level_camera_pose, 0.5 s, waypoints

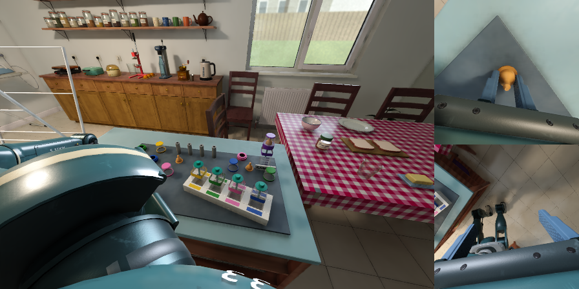R 453 56 -35, 0 100 0, 69 0 -72, 110. L -469 507 423, 1 100 0, -46 0 89, 27. Base. Head 46 36. Camera 532, 0 59 81, 100 0 0
R613514241500600500569500428110 L383627356501600500454500589027 B500500500 E500500

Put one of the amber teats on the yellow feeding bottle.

L396614355501600500454500589025
